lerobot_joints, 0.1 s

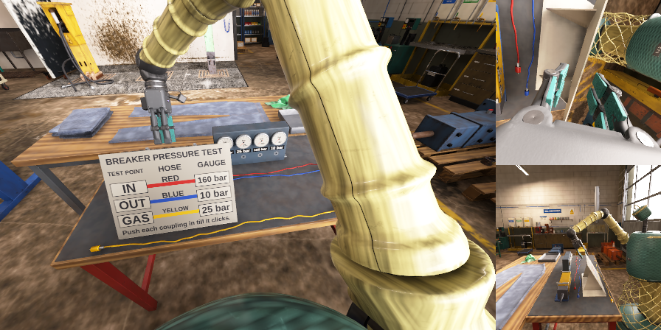R joints 140 -3 26 80 2 -87 125, 708 55 293, -48 8 -87, -86 15 49, 46. Torso joints 562. Base. Head -20 41. Camera 130 -29 616, 71 -26 -65, -34 -94 0
{"j1.pos": 139.9, "j2.pos": -3.3, "j3.pos": 26.1, "j4.pos": 79.8, "j5.pos": 2.5, "j6.pos": -86.7, "j7.pos": 124.7, "grip.pos": 41, "t1.pos": 561.9, "forward.pos": 0.0, "left.pos": 0.0, "turn_left.pos": 0.0, "pan.pos": -19.8, "tilt.pos": 40.6}

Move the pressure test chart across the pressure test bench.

{"j1.pos": 139.7, "j2.pos": -3.8, "j3.pos": 26.1, "j4.pos": 82.0, "j5.pos": 2.8, "j6.pos": -84.1, "j7.pos": 124.6, "grip.pos": 28, "t1.pos": 561.8, "forward.pos": 0.0, "left.pos": 0.0, "turn_left.pos": 0.0, "pan.pos": -19.8, "tilt.pos": 40.6}
